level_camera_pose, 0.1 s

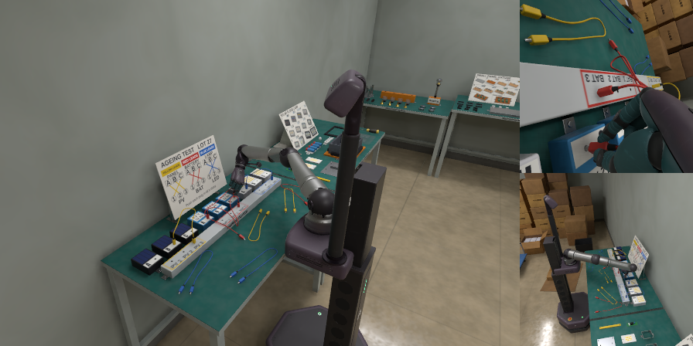R -133 967 1577, -37 92 -10, 14 -5 -99, 0, tips 13 37 124, 16 57 126, 7 45 63, -10 43 56, -22 42 51. Base. Camera 1040, 0 47 88, 100 0 0
R467742644463592490514495401000t500500500i500500500m500500500r500500500l500500500 B500500500

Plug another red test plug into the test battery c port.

R466743644463592490514495401000t506530486i507467483
